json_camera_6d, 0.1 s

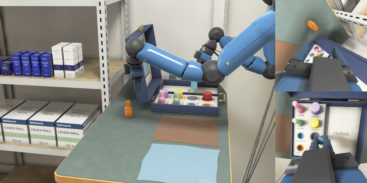R 287 -86 1777, -43 85 29, -2 -33 94, 22. L -11 -46 1570, 0 58 81, -22 -79 57, 82. Base. Camera 661, -2 -94 -33
{"right": {"position": [0.287, -0.086, 1.777], "rotation": [-0.901, -0.403, -0.163, -0.021, -0.333, 0.943], "gripper": 0.022}, "left": {"position": [-0.011, -0.046, 1.570], "rotation": [-0.975, 0.181, -0.128, -0.222, -0.794, 0.566], "gripper": 0.082}, "base": [0.000, 0.000, 0.000]}

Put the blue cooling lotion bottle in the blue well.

{"right": {"position": [0.282, -0.080, 1.756], "rotation": [-0.899, -0.390, -0.200, -0.065, -0.332, 0.941], "gripper": 0.019}, "left": {"position": [-0.013, -0.037, 1.575], "rotation": [-0.993, 0.054, -0.101, -0.106, -0.760, 0.641], "gripper": 0.082}, "base": [0.000, 0.000, 0.000]}
